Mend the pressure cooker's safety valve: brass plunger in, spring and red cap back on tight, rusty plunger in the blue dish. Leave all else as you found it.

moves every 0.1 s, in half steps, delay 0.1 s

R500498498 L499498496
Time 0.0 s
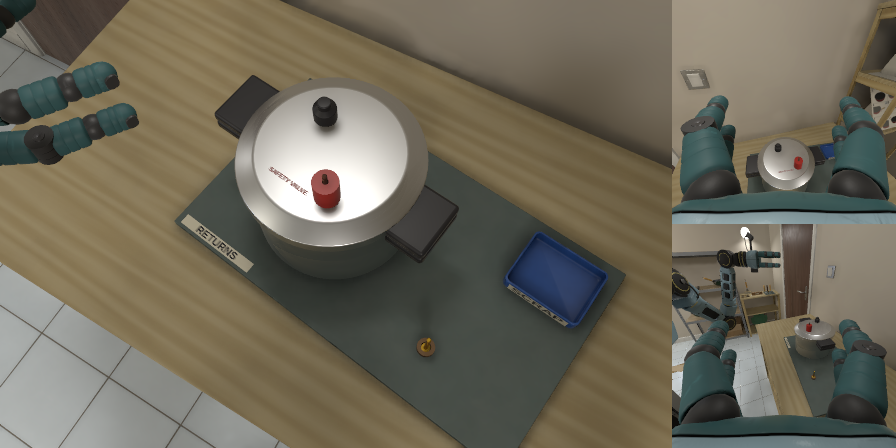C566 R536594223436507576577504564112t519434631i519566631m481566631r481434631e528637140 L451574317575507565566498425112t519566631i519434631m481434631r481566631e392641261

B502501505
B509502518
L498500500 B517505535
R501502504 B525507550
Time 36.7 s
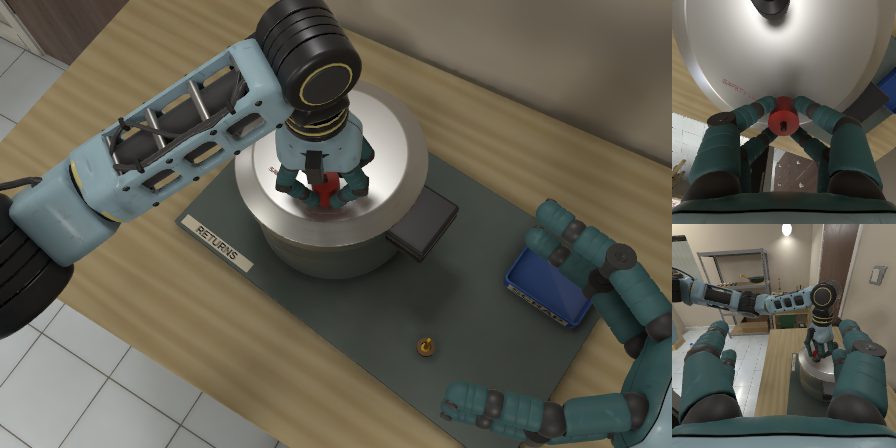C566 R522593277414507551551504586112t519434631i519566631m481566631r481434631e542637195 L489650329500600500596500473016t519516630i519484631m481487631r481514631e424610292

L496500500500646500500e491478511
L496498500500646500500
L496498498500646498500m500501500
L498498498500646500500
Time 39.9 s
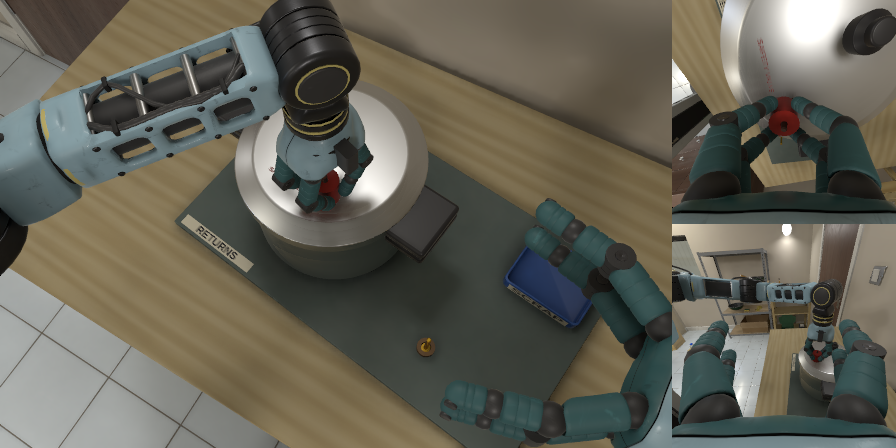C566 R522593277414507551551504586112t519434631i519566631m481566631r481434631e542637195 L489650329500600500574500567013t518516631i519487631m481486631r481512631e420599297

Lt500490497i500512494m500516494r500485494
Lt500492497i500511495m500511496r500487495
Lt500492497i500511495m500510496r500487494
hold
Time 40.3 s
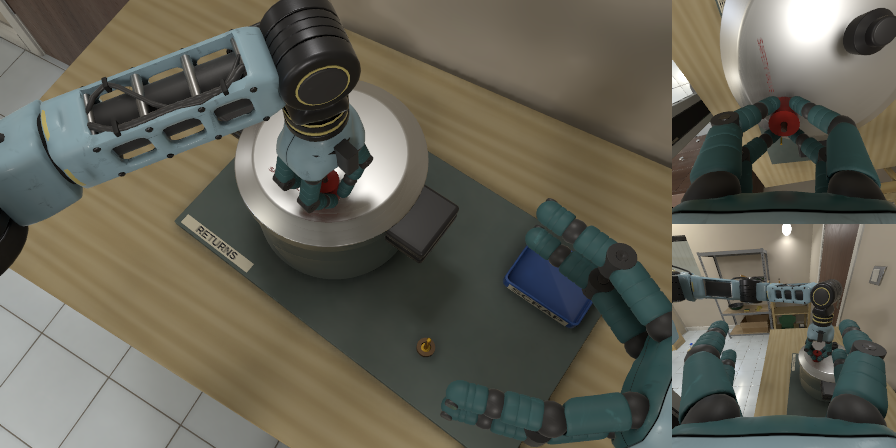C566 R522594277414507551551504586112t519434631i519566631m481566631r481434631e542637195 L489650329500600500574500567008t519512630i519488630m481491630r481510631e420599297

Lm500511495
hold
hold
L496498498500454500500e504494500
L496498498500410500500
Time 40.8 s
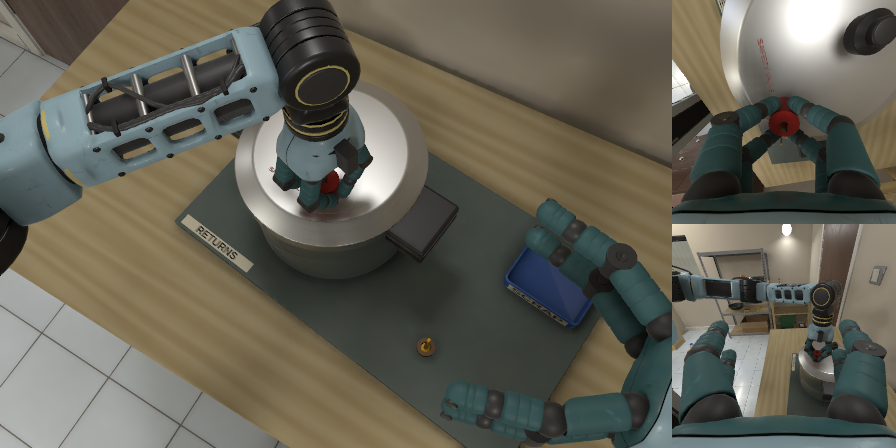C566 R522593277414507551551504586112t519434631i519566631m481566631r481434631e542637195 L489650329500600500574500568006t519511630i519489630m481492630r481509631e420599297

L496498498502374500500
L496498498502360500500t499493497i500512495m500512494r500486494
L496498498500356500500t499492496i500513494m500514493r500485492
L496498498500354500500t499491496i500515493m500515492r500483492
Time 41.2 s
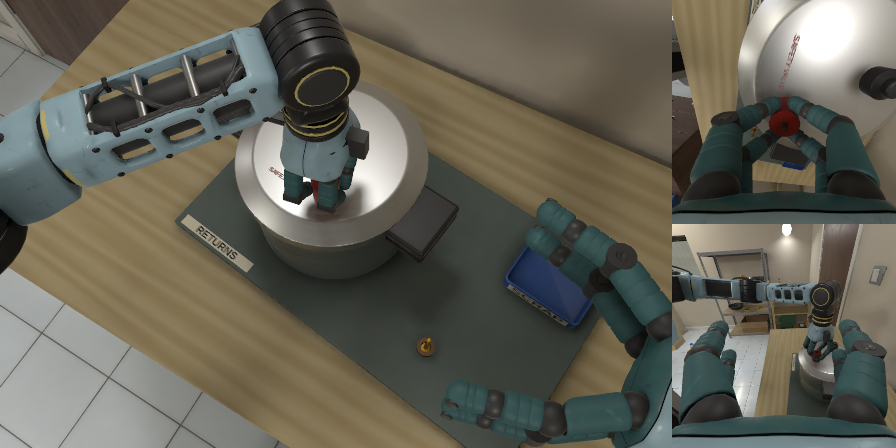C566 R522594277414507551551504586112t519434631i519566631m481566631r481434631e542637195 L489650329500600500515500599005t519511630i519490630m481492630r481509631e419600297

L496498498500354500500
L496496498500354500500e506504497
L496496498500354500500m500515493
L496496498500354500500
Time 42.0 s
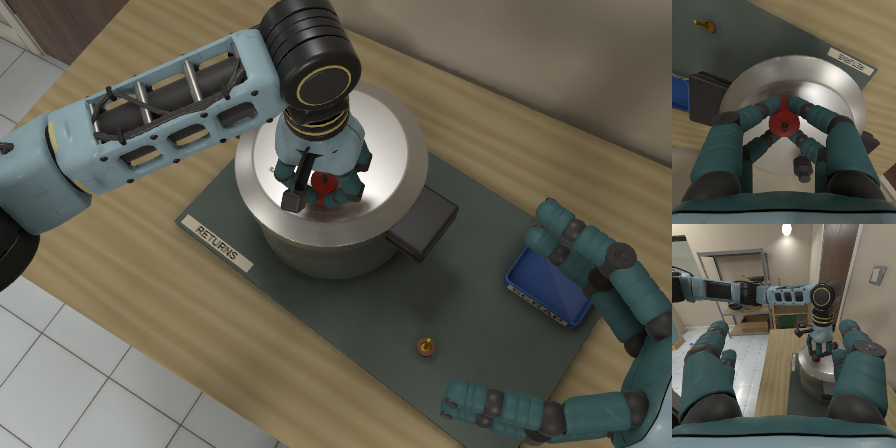C566 R522594277414507551551504586112t519434631i519566631m481566631r481434631e542637195 L489650330500600500400499508004t519510630i519490630m481492630r481508630e421603295

L496496496500356498500
L498496496500354500500
L498498496500354500500
L498498496500354500500
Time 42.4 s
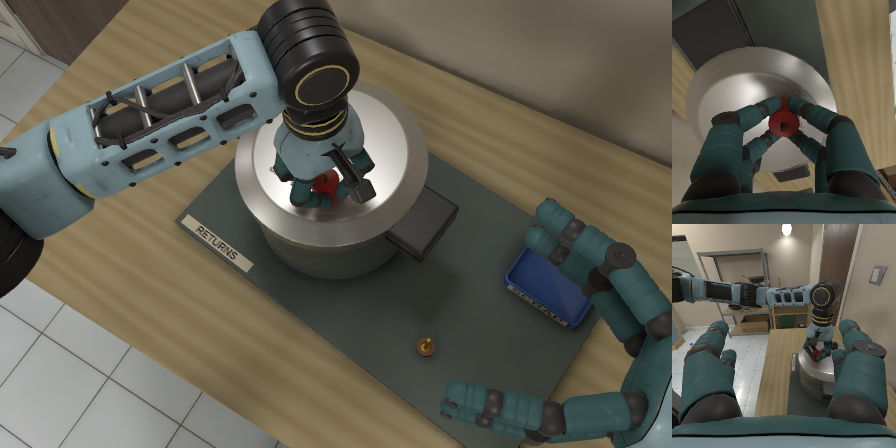C566 R522594277414507551551504586112t519434631i519566631m481566631r481434631e542637195 L489650330500600500426500433004t519510630i519490630m481492630r481508630e421605295

L498498496500354498500
L498496496500354498500e505510494
L498498496500354498500
L498496496500356500500
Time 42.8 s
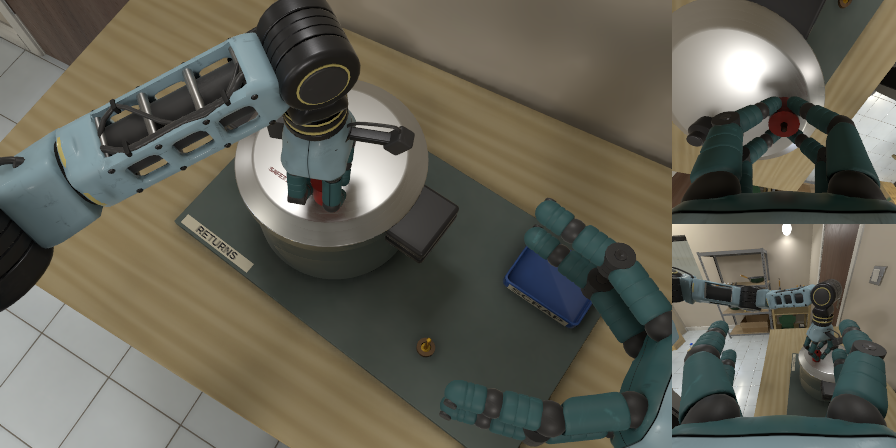C566 R522593277414507551551504586112t519434631i519566631m481566631r481434631e542637195 L489650330500600500499500400004t519510630i519490630m481492630r481508630e422607294

L498496496500356500500
L498496496500354500500
L498494498500354500500e511508493
L498494498502354500500
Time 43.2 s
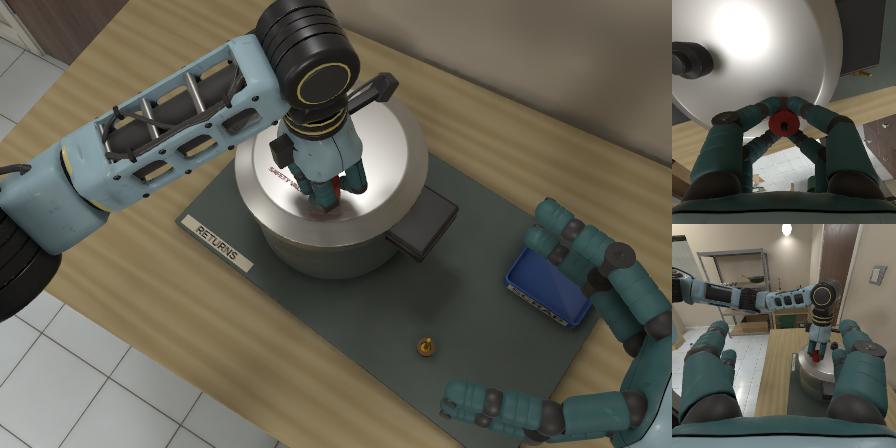C566 R522594277414507551551504586112t519434631i519566631m481566631r481434631e542637195 L489650330500600499572500431004t519510630i519490630m481492630r481508630e423609293

L498492498502354500500
L498492498502362500500
L498492498500400500500
L498492498500444500500
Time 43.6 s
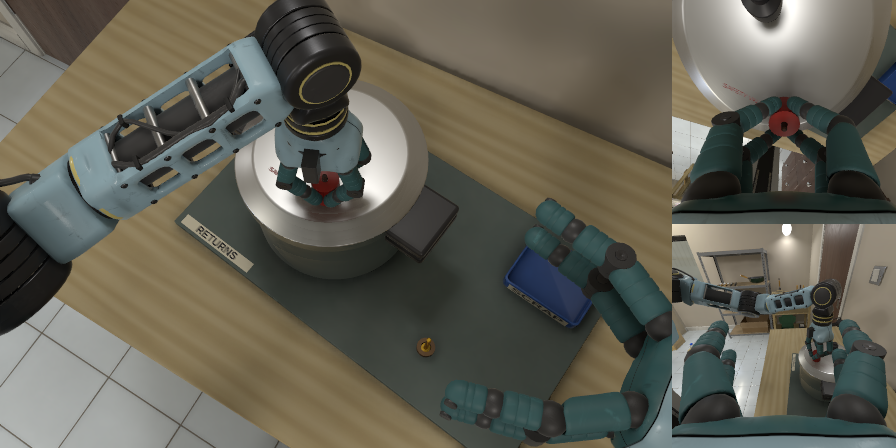C566 R522594277414507551551504586112t519434631i519566631m481566631r481434631e542637195 L489650329500600500600500504004t519510630i519490630m481492630r481509631e424612291

hold
hold
hold
hold
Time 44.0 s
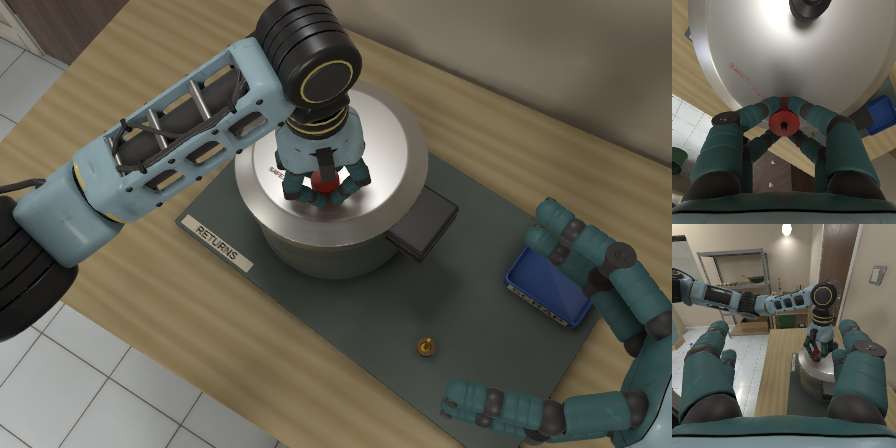C566 R522593277414507551551504586112t519434631i519566631m481566631r481434631e542637195 L489650329500600499598500519004t519510630i519490630m481492630r481509631e425612291

L498496498
L498498498
hold
hold
L498498498
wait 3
Li500514493r500484492
Lt500496498i500509496m500509495r500490495
Lt500502500i500500499m500499499r500501499
Lt500507501i500493501m500491501r500508500
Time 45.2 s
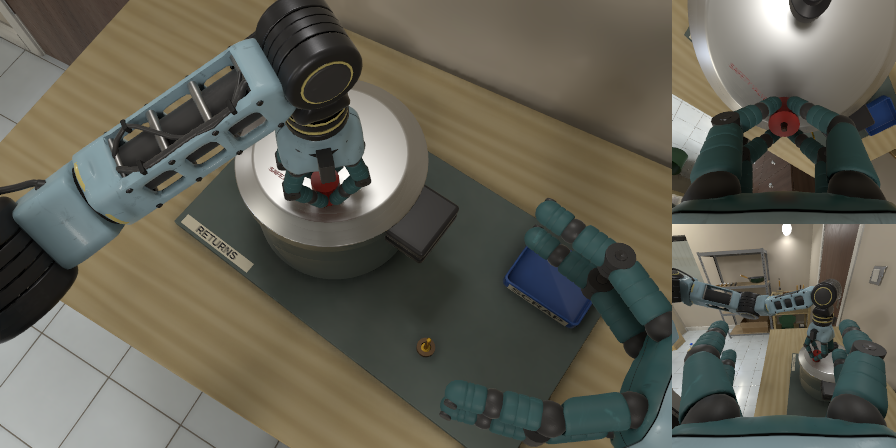C566 R522593277414507551551504586112t519434631i519566631m481566631r481434631e542637196 L489650329500600500598500519006t519511630i519489630m481491630r481509630e425612291

Lt499507501i500493501m500490501r500509500
Lt499507501i500493501m500490501r500509501
Lt500503501i500495501r500505501
Lt500500501i500498500m500499500r500501500
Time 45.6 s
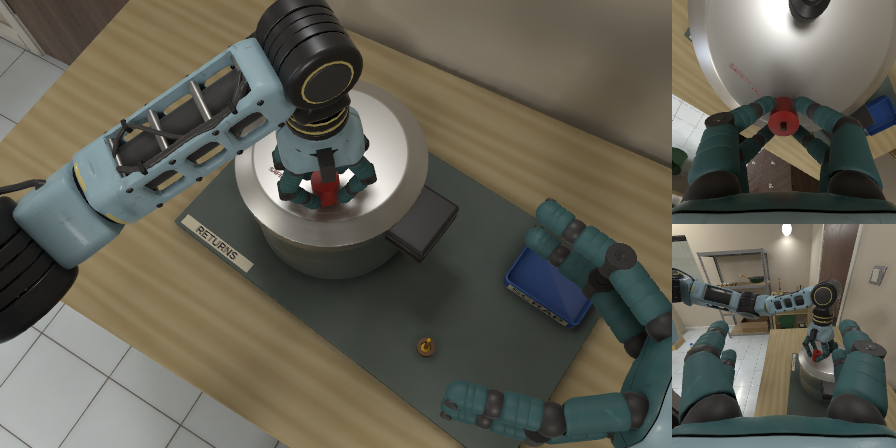C566 R522593277414507551551504586112t519434631i519566631m481566631r481434631e542637196 L489649329500600500598500519022t519519631i519481631m481480631r481519631e425612291

Lt500499500
Li500501500
Lt500494500i500504500m500505500r500496500
Lt500495500
Lt500495500i500505500m500505500r500496500
Lt500500499i500505500m500505500r500496500
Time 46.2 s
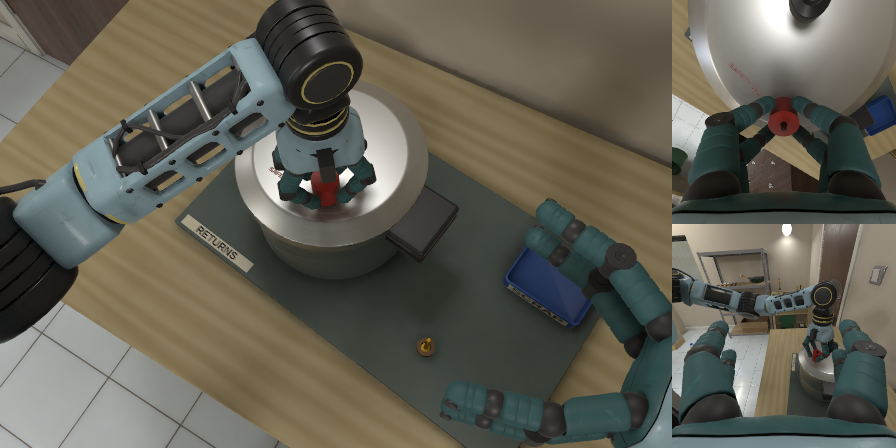C566 R522593277414507551551504586112t519434631i519566631m481566631r481434631e542637196 L489650329500600500598500519014t519514631i519484631m481485631r481515631e425612291

Li500505500m500505500r500496500
Lt500501500i500499500m500505500r500496500
Lm500505500r500498500
Lm500506500r500501500
Lm500506499
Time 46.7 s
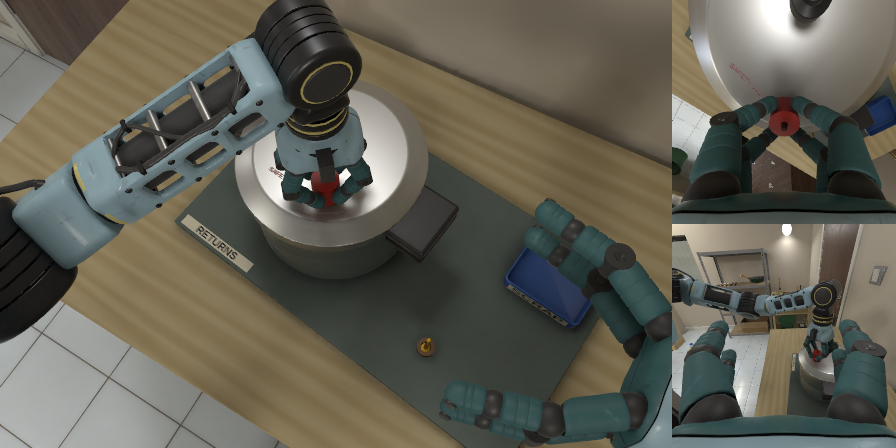C566 R522593277414507551551504586112t519434631i519566631m481566631r481434631e542637196 L489650329500600500598500519014t519515631i519485631m481489632r481512631e425612291

Lt500497499i500505498m500505497r500495498
Lt500492497i500512496m500512494r500488495
Lt500488495i500518492m500518490r500482492
Lt500491496i500514494m500515492r500485493
Lt500494497i500511495m500513494r500488495
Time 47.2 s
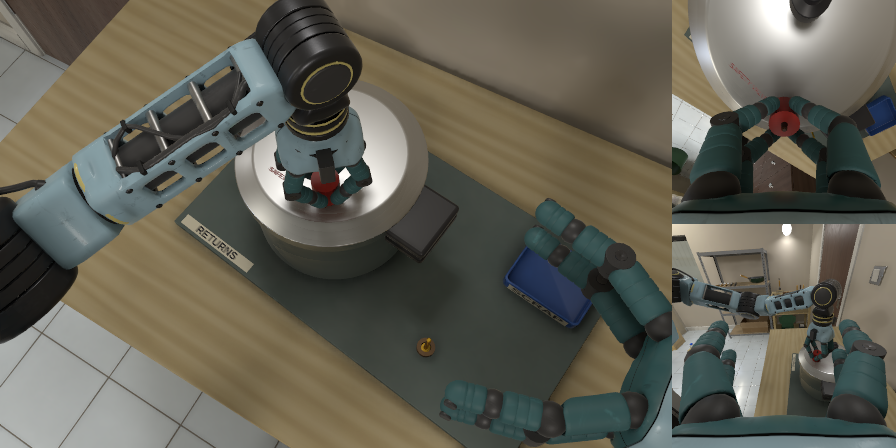C566 R522593277414507551551504586112t519434631i519566631m481566631r481434631e542637196 L489650329500600500598500519006t519511630i519489630m481492631r481509630e425612291

hold
Lt499495499i500510496m500511495r500490496
hold
Lt499495498
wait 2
Li500511496m500513494r500488495
Li500510496m500511495r500490496
Lt499500500i500503499m500502498r500497499
Lt500505501i500496500m500493500r500506500
Lt500506501i500494501m500490500r500508501
Lt500506501i500494501m500491500r500509501
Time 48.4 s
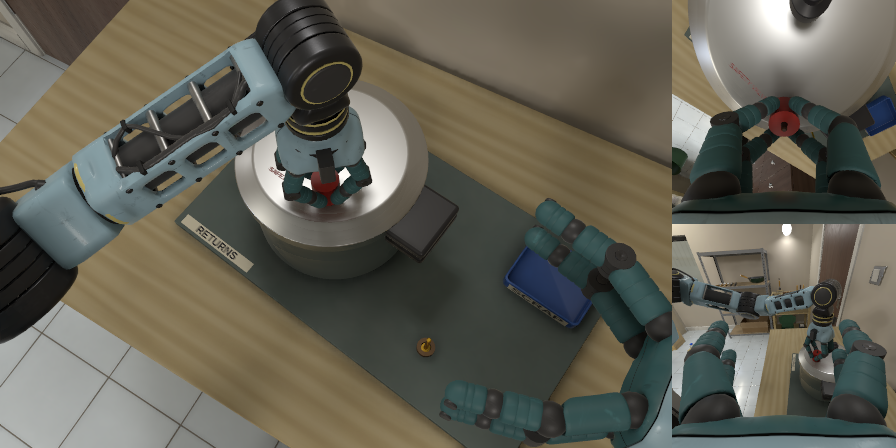C566 R522593277414507551551504586112t519434631i519566631m481566631r481434631e542637196 L489650329500600500598500519011t519514630i519487630m481489631r481512630e425612291

Li500494501m500492501
Lt500501500i500497500m500497500r500502500
Li500499500m500500501
Li500501500m500501500
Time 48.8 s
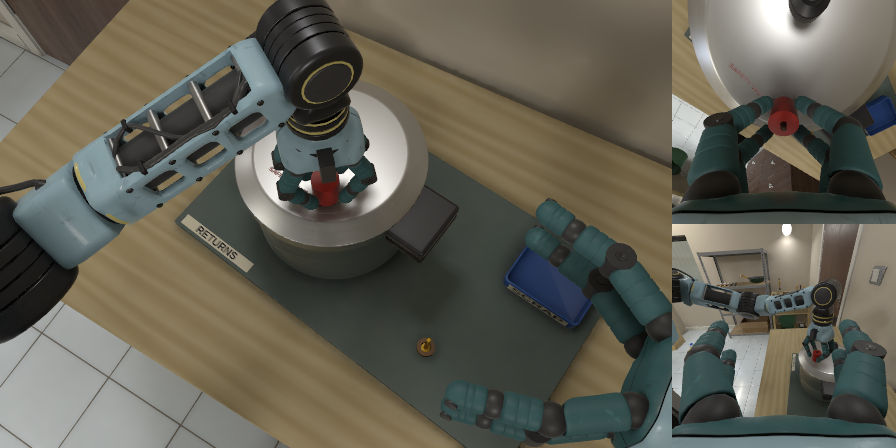C566 R522593277414507551551504586112t519434631i519566631m481566631r481434631e542637196 L489650329500600500598500519020t519518631i519482631m481482631r481518631e425612291

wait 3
Lt500496500i500505500m500506500r500495500
hold
Lt500496500i500505500r500495500
Lt500496500i500505500m500506500r500495500
Lt500495500i500501500m500506500r500495500
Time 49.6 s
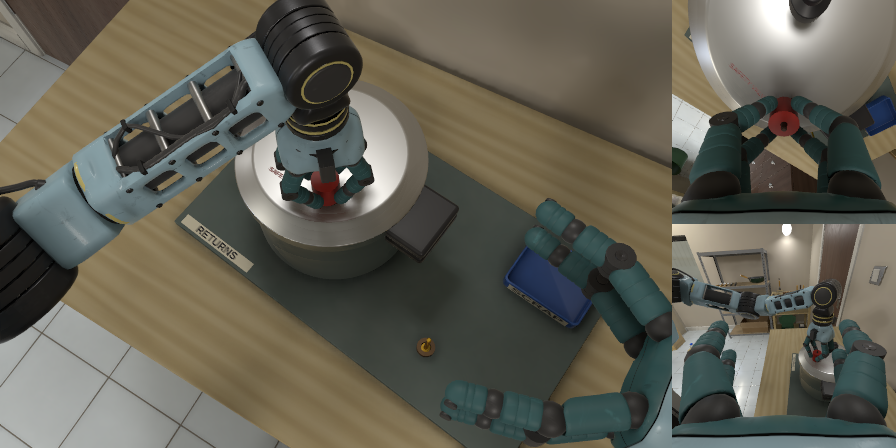C566 R522593277414507551551504586112t519434631i519566631m481566631r481434631e542637196 L489650329500600500598500519011t519514631i519486632m481487631r481513631e425612291

Lt500501500m500506500r500495500
Lm500507499r500500499
Lt500497499i500506498m500506498r500495498
Lt500491497i500512495m500511494r500489495
Lt500489497i500515494m500514493r500486494
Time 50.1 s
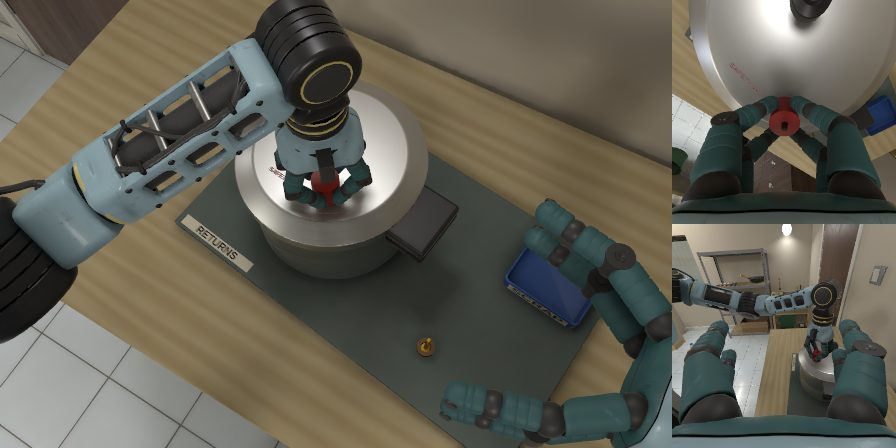C566 R522593277414507551551504586112t519434631i519566631m481566631r481434631e542637196 L489650329500600500598500519008t519512631i519488631m481491632r481511631e425612291

hold
Lt499493497
Lt499493497
hold
Li500513494m500513493r500487494
Li500514494m500514493
Lt499492497r500486494
Lm500514493
hold
Lt499496498i500509496m500509495r500491496
Lt499503500i500500499m500498499r500501499
Lt499508500i500494500m500491500r500508500
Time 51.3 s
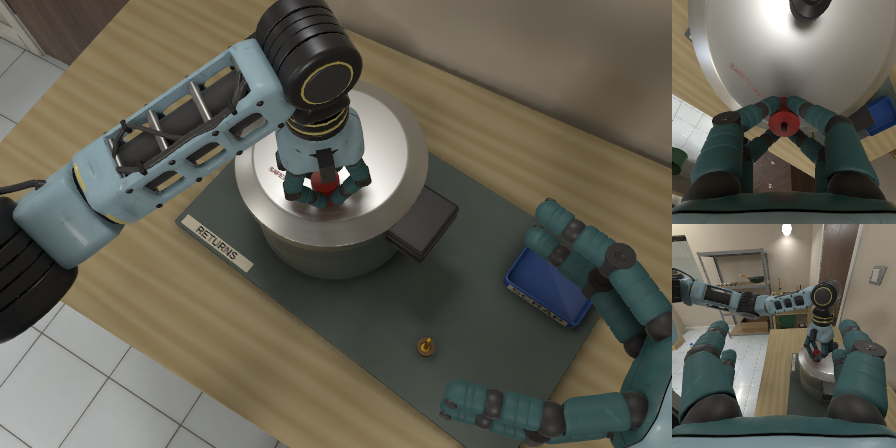C566 R522593277414507551551504586112t519434631i519566631m481566631r481434631e542637196 L489650329500600500598500519006t519511630i519488631m481491631r481510631e425612291

Li500493500m500491500r500509500
Lt500507501i500493501m500491501r500509501
Lt500503500i500496500m500495500r500504500
Lt500501500i500499500m500499500r500501500
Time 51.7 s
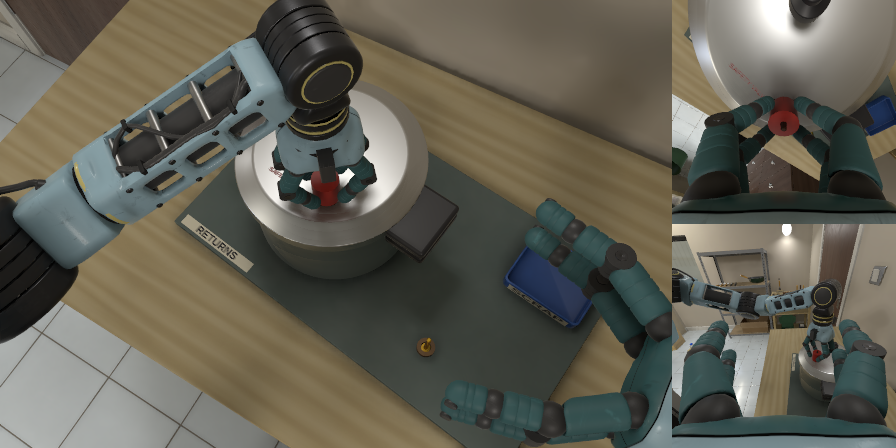C566 R522593277414507551551504586112t519434631i519566631m481566631r481434631e542637196 L489649329500600500598500519022t519519631i519481631m481481631r481519631e425612291

Lt500499500
Li500501500r500499500
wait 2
Lt500496500i500505500m500505500r500496500
Lr500496500
Lt500495500i500505500m500505500r500496500
Lt500495500i500505500m500505500r500496500
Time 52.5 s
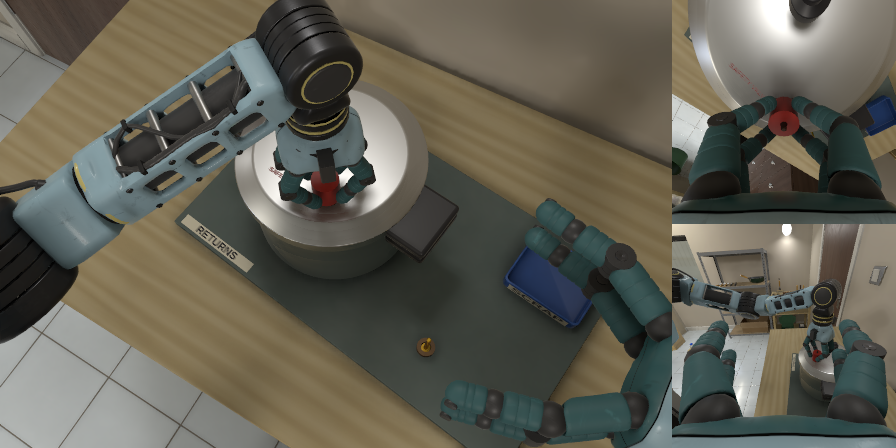C566 R522593277414507551551504586112t519434631i519566631m481566631r481434631e542637196 L489650329500600500598500519013t519515631i519486631m481486631r481515631e425612291

Lt500501500i500499500m500505500r500496500
Li500499500m500505500r500496500
Lm500506500r500501500
Lm500506500r500501500
Lt500499500i500502500m500503499r500499500
Lt500494498i500509497m500508496r500491497
Lt500490496i500515494m500514492r500485494
